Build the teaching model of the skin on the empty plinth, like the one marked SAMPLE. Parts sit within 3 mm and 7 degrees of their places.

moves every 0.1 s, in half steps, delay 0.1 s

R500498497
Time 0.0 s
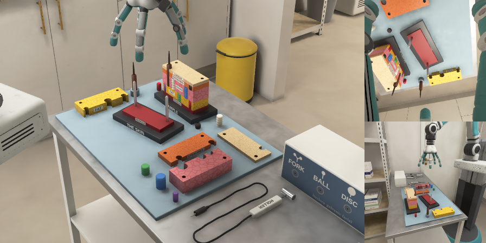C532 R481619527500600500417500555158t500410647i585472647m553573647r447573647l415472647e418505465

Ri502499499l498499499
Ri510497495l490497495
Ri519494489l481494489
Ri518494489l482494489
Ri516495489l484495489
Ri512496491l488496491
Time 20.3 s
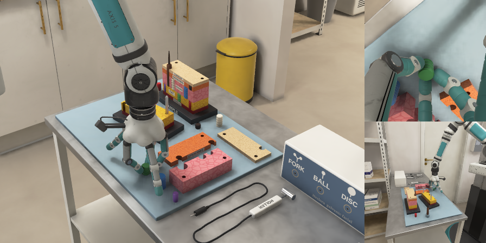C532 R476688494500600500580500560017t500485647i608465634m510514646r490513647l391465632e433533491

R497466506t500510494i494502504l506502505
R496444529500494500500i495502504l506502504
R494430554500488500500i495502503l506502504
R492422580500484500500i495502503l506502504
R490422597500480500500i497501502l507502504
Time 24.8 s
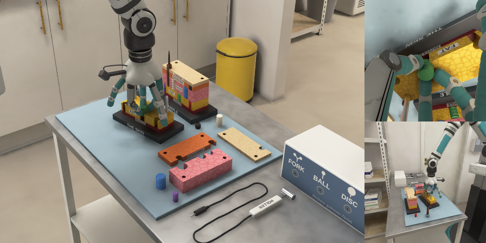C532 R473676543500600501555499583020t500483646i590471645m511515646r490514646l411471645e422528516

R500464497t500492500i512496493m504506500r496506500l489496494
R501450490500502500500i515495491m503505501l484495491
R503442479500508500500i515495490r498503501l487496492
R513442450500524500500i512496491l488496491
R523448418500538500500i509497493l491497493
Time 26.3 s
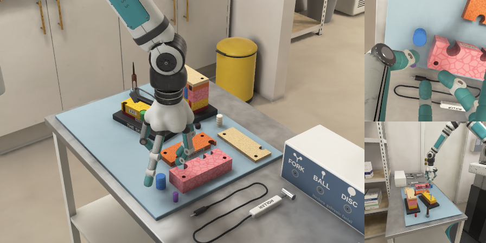C532 R493670477499600501599501490035t500475647i613463629m515521647r485520647l387463629e429528481

R509550473499514499500
R501534493
R497516500
hold
hold
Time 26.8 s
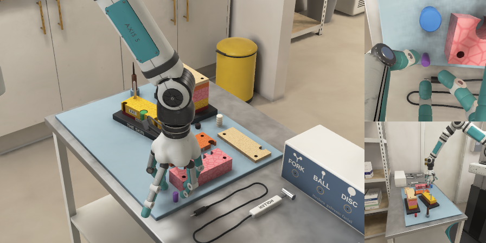C532 R495682469499600501597501477035t500475647i611464631m515521647r485520647l387463629e436537477

hold
hold
R497498503
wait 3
R496504502499500499500t500504500m498497500r502497500
R494512503t500506500m497496500r503496500
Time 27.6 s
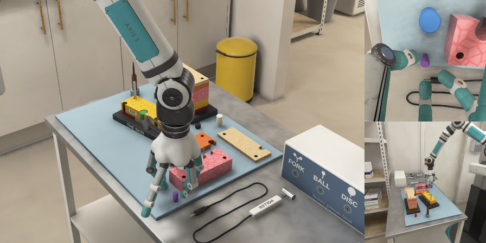C532 R495682469500600500597500477035t500475647i611464631m515521647r485520647l387463629e436537477

R496518502t500506500m497496500r503496500
R499520501t500506500m497496500r503495500
R499516501t500506500m497496500r503495500
R497508500t500506500m497496500r503495500
Rt500506500m497496500r504495500
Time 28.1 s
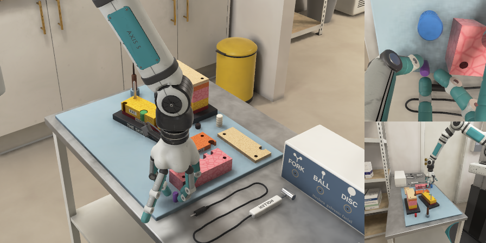C532 R495687469500600500597500477020t500483647i611464631m511515647r489515647l387463629e438540477

Rt500506500m497496500r504495500
Rt500506499m496495499r504495499
Rt500501499m496495500r501499499
Rt500505497m498498498r503495497
R499500501t500510495i499500501m496495496r505492495l503501503
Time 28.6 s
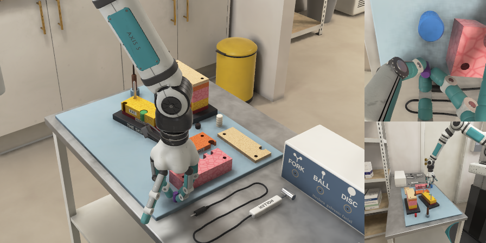C532 R495687469500600500597500477010t500488648i611464631m508511648r492511648l387463629e438540477

Rt500511494i495501504m496495495r506492495l506502505
R497496500i493502506l506502505
R497484503501502499500i493502505m496494496l506502505
R495466509t500509495i494502505l506502505
R484446529500504500500i494502504l506502505
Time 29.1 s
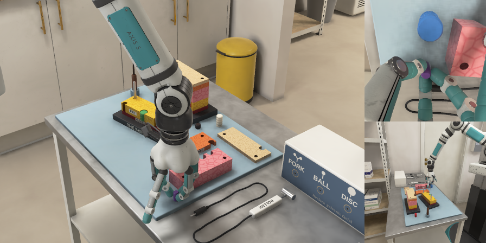C532 R495686470500600500597500476009t500490647i605466636m508511647r492511648l394465635e438539477

R474430555500506500500i494502504l506502504
R462426587500510500500
R451430610500512500500i496502503m495494496r506491495l503501502
R446446624500514500500t500510494i496502502m495493495r507490494l505502503
R444464630501516501500t500512493i497501501m494492494r507489493l505502503
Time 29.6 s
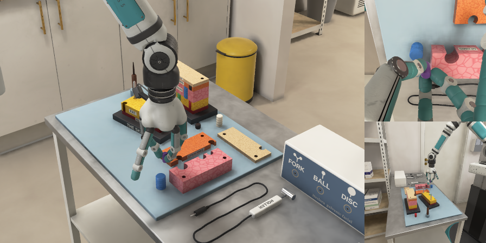C532 R487669488501600500595499470009t500490647i597468641m508511647r492511648l401468640e426525487

R442482631501516501500r508489493
R442494631501514501500i497501501m494492495l503501502
R442500631501514501500i495502502l503501501
R445502631501516501500
R445504629501516501500
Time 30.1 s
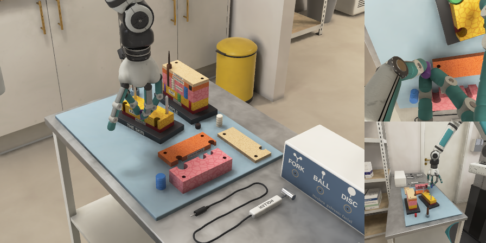C532 R472664524501600499590499456008t500490647i592470644m508511646r493511648l407470644e416519504

R448508623501514501500l502501501
R456518598503512500500
R468530571503508500500
R484532542501504501500
R492526517500502500500t500510495m494494496r506490494l501500500
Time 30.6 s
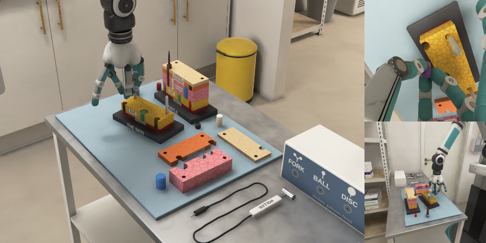C532 R460668553501600500584499446008t500490647i589471645m508511646r493511648l410471645e412522520

R499514504t500509495m495495496r506491494
hold
Rr506492495
Rm496495497
hold
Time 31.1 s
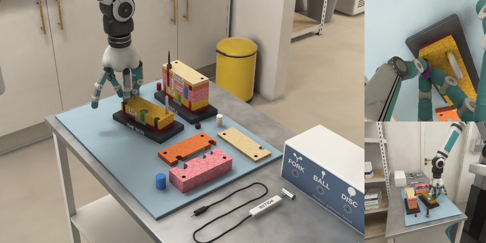C532 R459672556501600499583499445008t500489647i589471645m508511646r492510648l411471645e414524523

hold
R500498497
hold
R500498497
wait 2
R499502499500500503500
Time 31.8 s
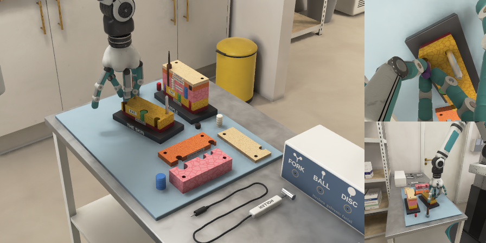C532 R459672556501600499583499445009t500490647i589471645m508511647r493511648l411471645e414524522

R497504497
R497506497500500503500
R497508497
R499508499
R499508499
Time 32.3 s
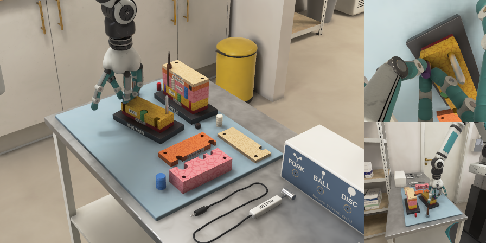C532 R459674556499600499583501445009t500490647i589471645m508511647r493511648l411471645e415526523

R499506499
R500504497
R500504497
R499504499
R499502499
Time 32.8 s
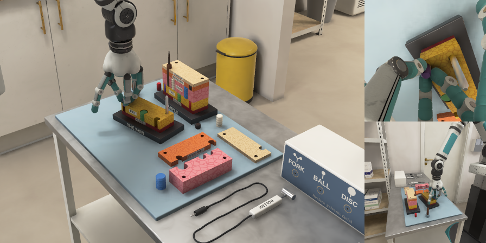C532 R459676556499600499583501445009t500490647i589471645m508511647r493511648l411471645e416527524

Rm494494496r506490494
Rt500511494m493493495r506489493
Rt500512493r507488492
Rt500509495m495494496r506491494
Rt500503499m498498499r502497499
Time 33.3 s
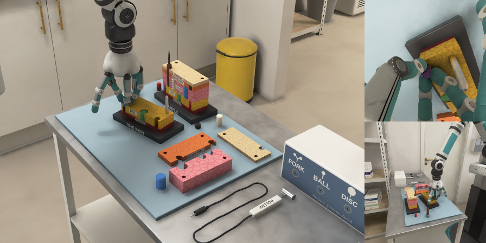C532 R459676556499600499583501445008t500490647i589471645m508511646r493510647l411471645e416527524

Rt500499500m501500500r500501500
Rm501501500
Rt500500499r499501500
Rt500500499m500502500r499502500
Rt500497499i502499499m501503500r497504500l498499499
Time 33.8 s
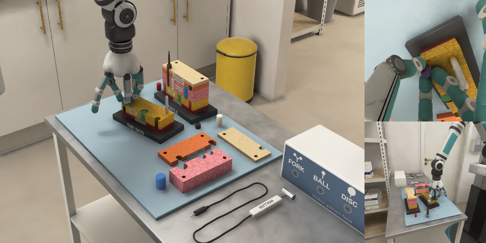C532 R459676556499600499583501445011t500487648i589471645m510512647r493511647l411471645e416527524

Rt500492499i509497496m503506500r495506500l491497495
Rt500491499i513496493m506509500r493509500l487496492
Rt500494500i513496492m506509500r494508500l487496492
Rt500498500i512496491m505507500l485495490
Ri511496492m504505500r499500500
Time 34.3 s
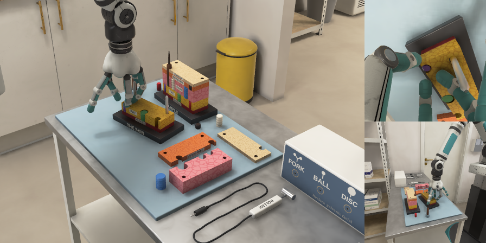C532 R459676556499600499583501445030t500478647i602467638m514520646r486520646l398467637e416527524

Ri508497493m503503501r501498500l493498494
Ri505498496m501502501r502497500l497499497
Rm500501501
Rm500500501
hold
Rm499499501
